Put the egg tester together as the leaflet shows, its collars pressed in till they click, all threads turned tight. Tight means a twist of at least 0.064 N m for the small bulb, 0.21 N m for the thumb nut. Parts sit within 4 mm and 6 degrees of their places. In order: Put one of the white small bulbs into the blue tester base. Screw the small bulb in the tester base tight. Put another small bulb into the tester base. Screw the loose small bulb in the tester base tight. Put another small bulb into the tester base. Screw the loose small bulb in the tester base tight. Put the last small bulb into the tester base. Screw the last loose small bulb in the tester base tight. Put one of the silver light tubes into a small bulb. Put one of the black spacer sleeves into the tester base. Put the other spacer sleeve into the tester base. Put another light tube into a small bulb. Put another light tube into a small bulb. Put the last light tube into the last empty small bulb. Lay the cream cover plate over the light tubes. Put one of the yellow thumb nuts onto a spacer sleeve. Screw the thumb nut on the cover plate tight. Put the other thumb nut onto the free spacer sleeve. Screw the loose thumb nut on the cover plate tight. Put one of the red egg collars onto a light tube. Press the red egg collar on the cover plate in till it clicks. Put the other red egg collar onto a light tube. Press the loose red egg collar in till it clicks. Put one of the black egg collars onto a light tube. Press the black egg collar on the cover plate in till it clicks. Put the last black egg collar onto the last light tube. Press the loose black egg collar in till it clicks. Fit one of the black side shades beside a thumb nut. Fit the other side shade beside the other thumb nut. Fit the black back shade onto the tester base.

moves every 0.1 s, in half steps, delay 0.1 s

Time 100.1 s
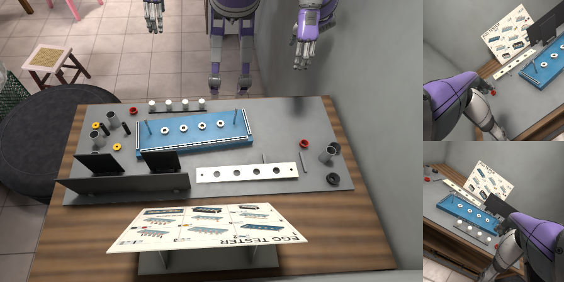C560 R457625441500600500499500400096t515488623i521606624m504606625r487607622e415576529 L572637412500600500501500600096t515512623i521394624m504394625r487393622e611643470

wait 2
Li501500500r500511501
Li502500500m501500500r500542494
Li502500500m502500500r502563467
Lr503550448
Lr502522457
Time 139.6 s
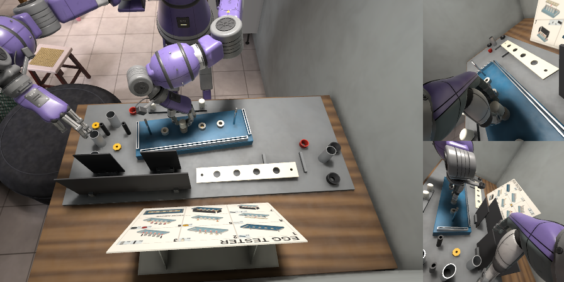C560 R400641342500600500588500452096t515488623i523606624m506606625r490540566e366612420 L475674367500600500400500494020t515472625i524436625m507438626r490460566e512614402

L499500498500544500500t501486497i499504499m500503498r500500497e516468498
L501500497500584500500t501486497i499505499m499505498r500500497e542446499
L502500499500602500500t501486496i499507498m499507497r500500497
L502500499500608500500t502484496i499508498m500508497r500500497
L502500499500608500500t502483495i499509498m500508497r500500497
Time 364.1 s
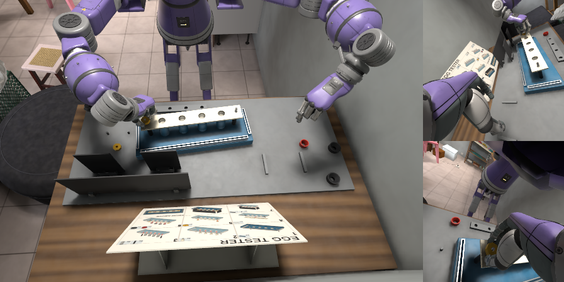C560 R445664362500600500535500594023t515526624i524564626m506566626r490540566e403610398 L573641352500600500582500558035t515487625i515419625m506457574r490460566e583602435

R500500500500572500500i499496499r500500497e434500523
R500500500500598500500m499495498r500500497
R500500500500604500500t501510498i499495499e404494545
R500500500500604500500t501511498m500494498r500501497
R499500498499604498500t501511497i499494498
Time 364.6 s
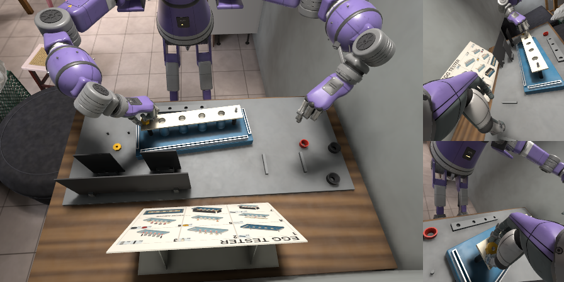C560 R445664362499600500584501554022t515528624i524565625m506566625r490540561e386610405 L573641352500600500582500558035t515487625i515419625m506457574r490460566e583602435

R497500499499606498500m500494498r500501497e425480556
R497500499499604498500e440460552
R499500498497594499500r500501498
R499500498497580499500e480454527 Le500502500
R499500498499574498500
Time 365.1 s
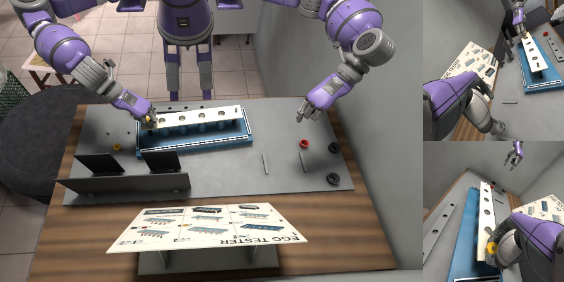C560 R445664362499600500594501465022t515528624i524565625m506566625r490542557e369603418 L573641352500600500582500558035t515487625i515419625m506457574r490460566e583603435

R498500501500572500500e498478507
R498500501501572502500e497514499
R499500498500576500500
R497500499499586498500
R499500498500596500500
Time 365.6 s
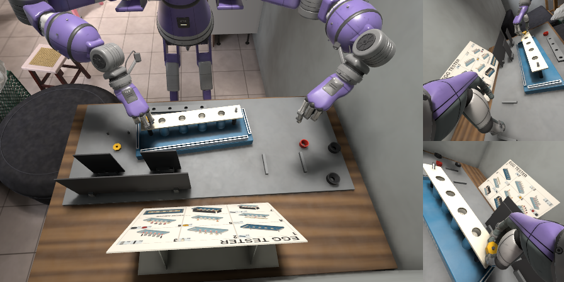C560 R445664362500600501551501414022t515529624i525565625m506566625r490542556e368600419 L573641352500600500582500558035t515487625i515419625m506457574r490460566e583603435

R499500498500604500500
R499498498498606501500e573488445
R500498500499604503500
R498498501501604502500t499511498i498494499r500501500e584500451
R498500501500606500500e586502457 Le500494504
